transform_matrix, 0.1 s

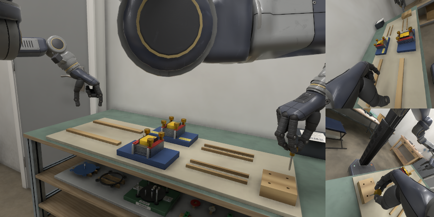R 436 -403 130, -2 1 -100, -64 76 2, 10, tips 14 33 124, 24 56 125, 5 60 125, -10 41 56, -22 41 51. L 435 298 145, 0 -1 -100, -64 77 0, 46, tips 15 -5 125, 15 -88 126, 7 -43 74, -10 -40 66, -22 -39 60. Base. Camera -157 -336 329, 86 45 -23, 47 -88 4
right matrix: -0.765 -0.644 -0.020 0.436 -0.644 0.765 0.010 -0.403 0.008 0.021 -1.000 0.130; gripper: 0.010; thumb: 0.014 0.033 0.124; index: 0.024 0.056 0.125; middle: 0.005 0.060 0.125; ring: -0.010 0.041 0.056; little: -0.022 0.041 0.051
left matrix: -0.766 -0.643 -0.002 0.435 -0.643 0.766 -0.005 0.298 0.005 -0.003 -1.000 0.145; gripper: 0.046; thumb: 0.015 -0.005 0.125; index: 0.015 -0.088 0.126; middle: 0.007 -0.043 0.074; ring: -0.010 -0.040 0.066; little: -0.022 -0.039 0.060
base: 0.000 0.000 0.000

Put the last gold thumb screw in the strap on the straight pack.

right matrix: -0.765 -0.643 -0.020 0.436 -0.644 0.765 0.011 -0.403 0.008 0.021 -1.000 0.134; gripper: 0.000; thumb: 0.017 0.053 0.116; index: 0.022 0.045 0.121; middle: 0.005 0.050 0.120; ring: -0.011 0.043 0.056; little: -0.021 0.041 0.051
left matrix: -0.766 -0.643 -0.003 0.435 -0.643 0.766 -0.007 0.298 0.007 -0.004 -1.000 0.145; gripper: 0.045; little: -0.021 -0.039 0.060
